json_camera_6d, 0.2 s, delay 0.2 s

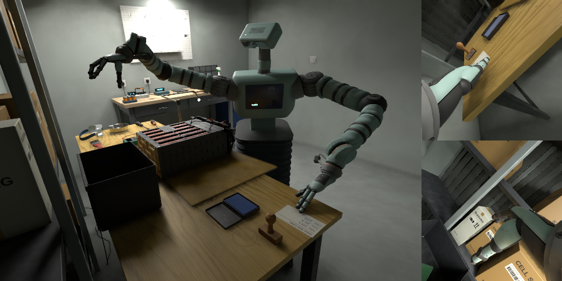R -357 -205 759, -18 98 -2, -52 -11 -85, 81, tips 13 -10 103, 18 90 104, 3 90 105. L 353 220 754, 1 95 31, 82 -18 54, 26, tips 47 -87 62, 23 -121 81, 4 -131 84. Camera 1269, -6 -94 -34
{"right": {"position": [-0.357, -0.205, 0.759], "rotation": [0.839, 0.139, -0.527, -0.516, -0.109, -0.850], "gripper": 0.081, "thumb": [0.013, -0.010, 0.103], "index": [0.018, 0.090, 0.104], "middle": [0.003, 0.090, 0.105]}, "left": {"position": [0.353, 0.220, 0.754], "rotation": [-0.569, -0.246, 0.784, 0.822, -0.183, 0.539], "gripper": 0.026, "thumb": [0.047, -0.087, 0.062], "index": [0.023, -0.121, 0.081], "middle": [0.004, -0.131, 0.084]}}

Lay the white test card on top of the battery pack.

{"right": {"position": [-0.357, -0.205, 0.759], "rotation": [0.838, 0.139, -0.527, -0.516, -0.109, -0.850], "gripper": 0.081, "thumb": [0.013, -0.010, 0.103], "index": [0.018, 0.090, 0.104], "middle": [0.003, 0.090, 0.105]}, "left": {"position": [0.405, 0.206, 0.788], "rotation": [-0.569, -0.250, 0.784, 0.822, -0.191, 0.536], "gripper": 0.024, "thumb": [0.047, -0.087, 0.062], "index": [0.023, -0.121, 0.081], "middle": [0.004, -0.126, 0.089]}}
